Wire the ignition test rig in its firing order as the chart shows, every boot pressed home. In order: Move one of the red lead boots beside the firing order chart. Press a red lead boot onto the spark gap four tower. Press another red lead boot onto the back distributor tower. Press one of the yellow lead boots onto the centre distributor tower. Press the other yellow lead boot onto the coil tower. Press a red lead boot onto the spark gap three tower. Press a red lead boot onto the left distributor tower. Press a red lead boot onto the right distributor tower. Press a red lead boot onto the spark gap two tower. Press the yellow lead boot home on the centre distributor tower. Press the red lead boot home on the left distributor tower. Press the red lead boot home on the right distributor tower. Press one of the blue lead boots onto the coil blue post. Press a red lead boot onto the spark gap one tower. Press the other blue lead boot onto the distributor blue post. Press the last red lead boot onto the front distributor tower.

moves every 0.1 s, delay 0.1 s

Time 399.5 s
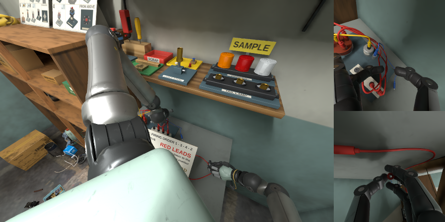C542 R571689327455567559416492446009t500488645i523499646m500515647r477497644e579615219 L498641396516568572591462516021t500520629i523397629m500481631r477398630e449519358 E561543

R499508498 L517487483489500484500
R500505498t500507497m500489496 L519490484489500484500
Rt500502499m500496499 L521493484489500485500
Rt500499500m500501500 L523495485489500485500
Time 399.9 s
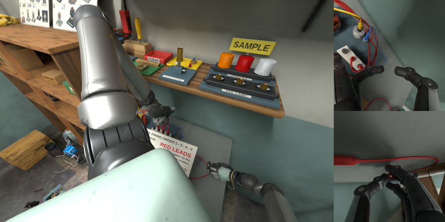C542 R571692327456567559416492446009t500488645i523500646m500515647r477497644e578615220 L507636389532573560580445524021t500520629i523397629m500481631r477398630e447513354 E561543

R499499499i500501500r500501500 L524497484489500485500
Rt500499500i500502500m500501500r500502500 L526500484489501485500
Rt500499500 L529503484489501485500
R499498498t500497500i500504500m500503500r500504500 L531506483489501485500
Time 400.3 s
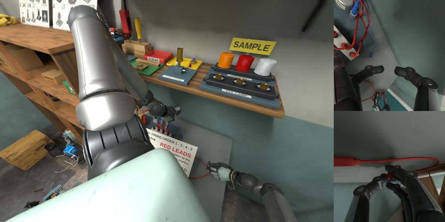C542 R571692327456567559416492446012t500487645i523501646m500517648r477498644e578615220 L518636382549573547567434534021t500520629i523397629m500481631r477398630e443517355 E561543

R501496497t500494500i500509500m500506499r500510501 L536509482489502485500
R502492495t500491500i500515500m500508499r500517502 L540513481488503486500
R505487491t500489500i500517500m500510499r500521502 L541517480487503488500
R507481488t500487500i500518501m500511500r500519502 L541519478487503490500
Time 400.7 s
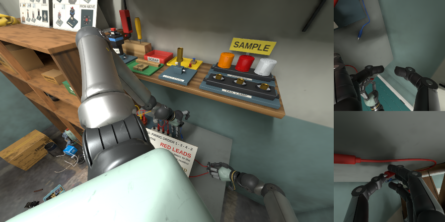C542 R572690326456567559416492446024t500481645i523511646m500523647r477509645e580616217 L535641375565568533553428545021t500520629i523397629m500481631r477398630e440534359 E561543

R509475484500501501500t500489500i500515501m500509500r500515501e506506480 L540521477486502494500
R512471480500502501500t500493500m500505500 L539524476484502497500
R515466476501504500500t500498500i500505500m500501500r500505500 L536525475483501500500
R517462472501505500500m500499500 L533526474482499503500
